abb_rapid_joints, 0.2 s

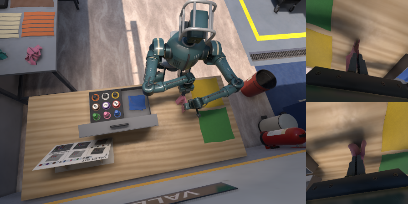R joints 91 14 -86 122 81 -95 98, 326 11 141, 21 4 -98, -17 99 0, 2. L joints 100 19 -99 91 107 -86 -100, 437 33 140, -13 -2 -99, 17 -98 0, 4. Torso joints 365. Base. Camera 769 -368 1287, -31 11 -94, 4 99 10
T_ROB_R: MoveAbsJ [90.7,14.4,-85.8,122.3,80.6,-95.1,97.5], vmax, fine, tool0;
T_ROB_R: g_MoveTo 2.3;
T_ROB_L: MoveAbsJ [100.2,19.1,-98.6,90.5,107.4,-86.2,-100.4], vmax, fine, tool0;
T_ROB_L: g_MoveTo 4.2;
Set_torso [365.4];
Set_base [0.0,0.0,0.0];

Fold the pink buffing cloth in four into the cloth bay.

T_ROB_R: MoveAbsJ [91.8,14.6,-84.7,124.4,81.6,-97.3,105.0], vmax, fine, tool0;
T_ROB_R: g_MoveTo 3.1;
T_ROB_L: MoveAbsJ [100.7,15.8,-97.2,89.0,107.1,-87.4,-104.3], vmax, fine, tool0;
T_ROB_L: g_MoveTo 4.0;
Set_base [-0.1,-0.2,0.0];
